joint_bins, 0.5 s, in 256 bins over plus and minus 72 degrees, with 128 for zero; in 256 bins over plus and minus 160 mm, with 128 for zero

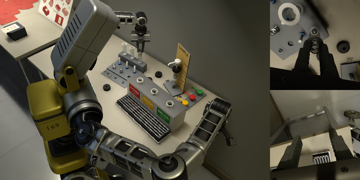R joints 124 60 -121 96 -74 88 -76, 449 -340 243, 0 0 -100, -96 -29 0, 50. L joints 102 56 -111 72 100 -82 -100, 511 408 163, 0 0 -100, 91 -41 0, 17. Torso joints 403. Base. Camera -2 -694 1062, 28 64 -72, 92 -40 0

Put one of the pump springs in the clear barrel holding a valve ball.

128 128 128 128 128 128 128 115 127 128 128 128 128 129 128 75 128 128 128 128
